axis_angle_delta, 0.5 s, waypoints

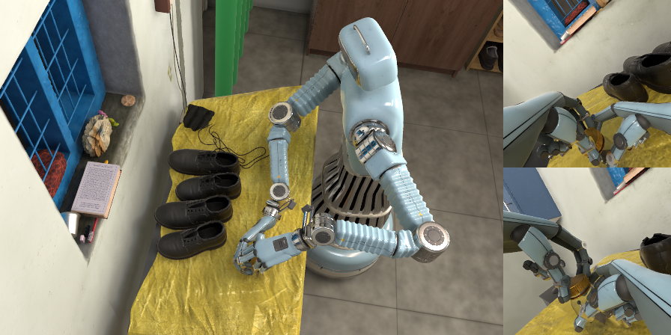R 419 493 767, -42 83 -38, 88 47 6, 44, tips 16 62 128, 25 121 128, 7 123 128, -10 65 58, -22 62 51. L 422 492 818, 0 0 -100, -97 -26 0, 42, tips 16 -60 128, 26 -118 127, 7 -120 127, -10 -63 72, -20 -60 62. Camera 518 1062 2195, -4 -55 -84, -100 -4 7

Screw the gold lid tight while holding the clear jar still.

right position: 0.0 0.1 0.0; rotation: -0.62 0.78 -0.09 0.3; gripper: 2.9; thumb: 0.1 1.7 -0.3; index: -0.1 -1.6 -0.3; middle: 0.0 -1.7 -0.4; ring: 0.0 0.0 0.0; little: 0.1 0.0 0.0
left position: 0.0 0.4 -0.2; rotation: 0.01 0.00 -1.00 41.0; gripper: 2.2; thumb: 0.1 -2.4 -0.4; index: -0.2 1.6 -0.2; middle: -0.1 1.8 -0.3; ring: 0.0 0.1 -0.7; little: 0.1 0.0 -0.6
